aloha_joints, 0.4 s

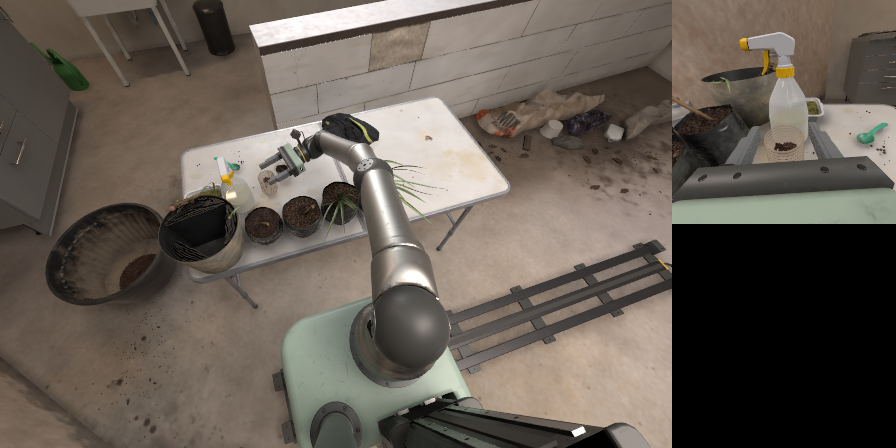R joints 20 103 58 35 11 84 -118, 672 159 730, -21 96 -18, 98 21 0, 68. Torso joints 480. Base. Camera -4 130 1475, 48 -15 -86, -31 -95 0
[0.353, 1.790, 1.019, 0.612, 0.194, 1.466, -2.051, 0.62, 0.480, 0.000, 0.000, 0.000]

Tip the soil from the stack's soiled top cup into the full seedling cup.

[0.354, 1.790, 1.018, 0.629, 0.194, 1.450, -2.054, 0.62, 0.480, 0.000, 0.000, 0.000]
